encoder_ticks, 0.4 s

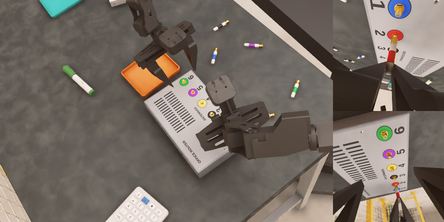R joints 25 37 68 33 67 -80, 520 -143 113, -5 53 -85, -100 -7 1, 66. L joints 35 55 43 43 66 -76, 510 -5 100, -10 -70 -71, 99 -14 0, 7. Camera 708 358 916, -11 -48 -87, -83 53 -18
2334,2469,2821,2418,2807,1143,66,2449,2671,2536,2543,2796,1187,7

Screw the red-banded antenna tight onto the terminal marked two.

2334,2470,2821,2418,2807,1143,65,2442,2741,2400,2541,2898,1174,3
